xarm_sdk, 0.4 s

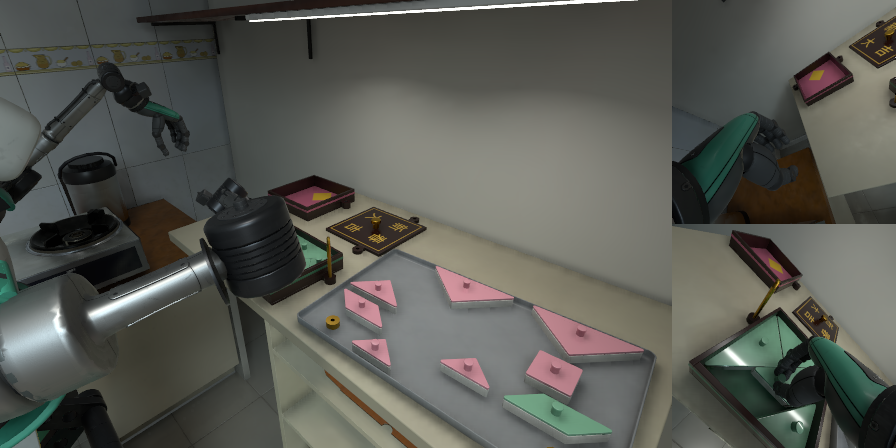R 566 47 48, 2 0 -100, 98 22 2, 6, tips 15 35 124, 23 56 126, 7 56 126, -10 42 57, -22 41 52. L 533 425 244, 1 -1 -100, -99 -16 -1, 36, tips 15 -22 125, 21 -72 126, 4 -73 125, -12 -73 122, -27 -75 109. Base. Camera 156 -640 529, 60 66 -46, 73 -68 -3
right.set_servo_cartesian([565.8, 46.6, 47.6, 178.8, 0.3, 102.6])
right.set_gripper_position(54)
right.move_thumb(15.1, 34.8, 124.4)
right.move_index(23.3, 55.9, 125.6)
right.move_middle(6.8, 55.9, 125.6)
right.move_ring(-9.7, 41.5, 57.3)
right.move_little(-21.9, 41.0, 52.0)
left.set_servo_cartesian([532.9, 424.6, 244.2, -179.6, -0.4, -80.5])
left.set_gripper_position(316)
left.move_thumb(15.0, -21.5, 124.5)
left.move_index(20.9, -71.9, 125.6)
left.move_middle(4.2, -72.6, 125.0)
left.move_ring(-12.4, -72.6, 121.6)
left.move_little(-27.4, -75.2, 109.1)
base.move(0.0, 0.0, 0.0)

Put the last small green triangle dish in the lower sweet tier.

right.set_servo_cartesian([566.3, 46.7, 43.1, 178.8, 0.3, 103.1])
right.set_gripper_position(0)
right.move_thumb(15.1, 36.8, 124.4)
right.move_index(23.3, 54.9, 125.6)
right.move_middle(6.8, 54.9, 125.6)
right.move_ring(-9.7, 42.5, 57.3)
right.move_little(-21.4, 40.6, 52.2)
left.set_servo_cartesian([533.0, 424.7, 244.4, -179.6, -0.5, -80.5])
left.set_gripper_position(317)
left.move_thumb(14.5, -21.5, 124.4)
left.move_middle(4.2, -72.7, 124.9)
left.move_ring(-12.4, -72.5, 121.7)
left.move_little(-27.3, -75.1, 109.1)
base.move(0.0, 0.2, 0.0)
